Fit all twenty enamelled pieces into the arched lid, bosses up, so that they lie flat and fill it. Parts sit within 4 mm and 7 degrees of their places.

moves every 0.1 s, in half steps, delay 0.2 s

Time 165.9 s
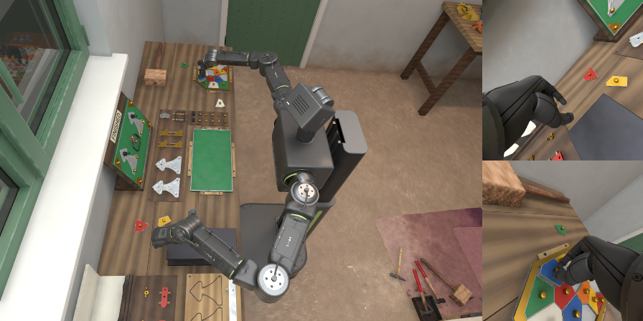C554 R475800611500600500451500587001t513528605i513547606m505538554r492535548l482534544e556737566 L460777359500600500599500487010t513476605i513444605m505464562r492466556l482467550e546731315

R502502499
hold
hold
hold
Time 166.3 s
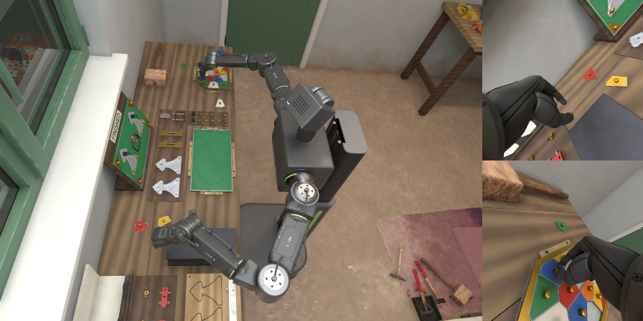C554 R475801611500600500452500588001t513528605i513547606m505538554r492535548l482534544e555737566 L460777359500600500599500487010t513476605i513444605m505464562r492466556l482467550e546731315

R501488497
R499480494500502500500
R486472485500506500500
R470470469500512500500
R441476445500522500500
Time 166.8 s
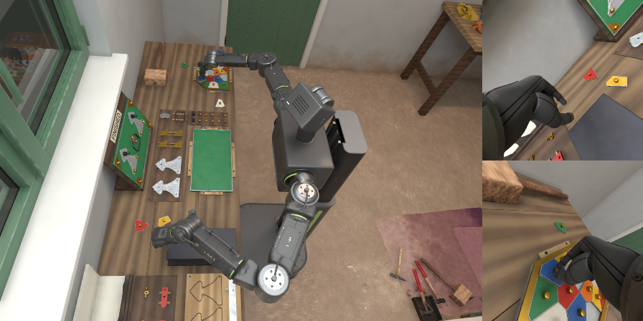C554 R474799610500600500454500589001t513528605i513547606m505538554r492535548l482534544e555737566 L460776359500600500599500487010t513476605i513444605m505464562r492466556l482467550e546731315

R419484425500530500500
R407494416500534500500
R411502419500532500500
R434522437502524499500
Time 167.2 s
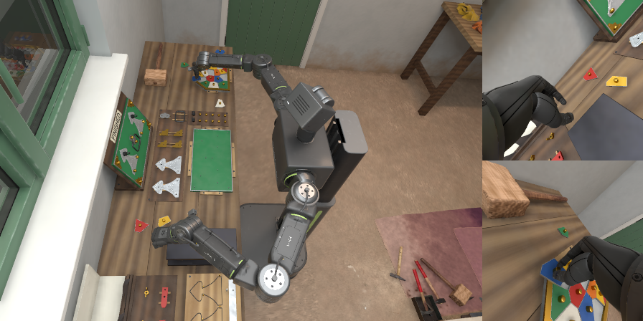C554 R463797602500600500465500594001t513528605i513547606m505538554r492535548l482534544e545740562 L460777359500600500599500487010t513476605i513444605m505464562r492466556l482467550e546731315

R458540458503516501500e439524465
R479552477e461520475
R491550489501504502500
R497534495
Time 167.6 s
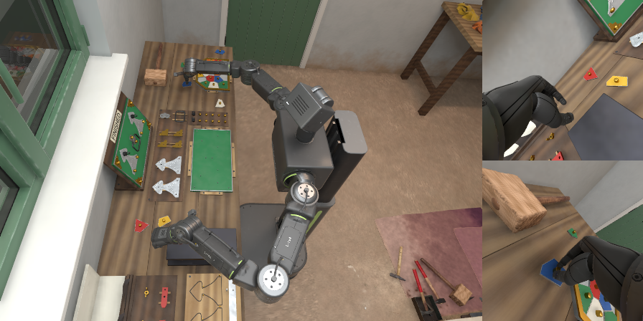C554 R454803594500600500476500597001t513528605i513547606m505538554r492535548l482534544e535744557 L460777359500600500599500487010t513476605i513444605m505464562r492466556l482467550e546730315

R502518499
hold
hold
hold
